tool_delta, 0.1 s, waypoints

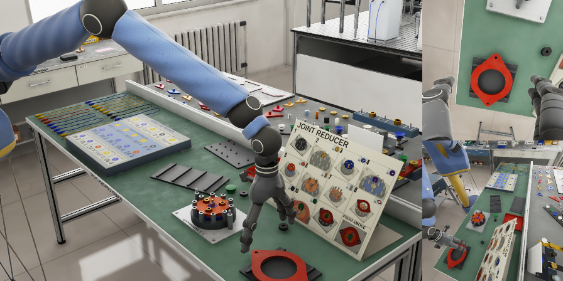R 108 780 1117, 0 100 0, 70 0 71, 152, tips 0 -90 177, 15 88 178, -15 88 178. Base. Camera 905, -2 41 91, 100 6 0

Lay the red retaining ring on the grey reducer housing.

R480495507500499507500t500499500i500500500m500500500 B500500500
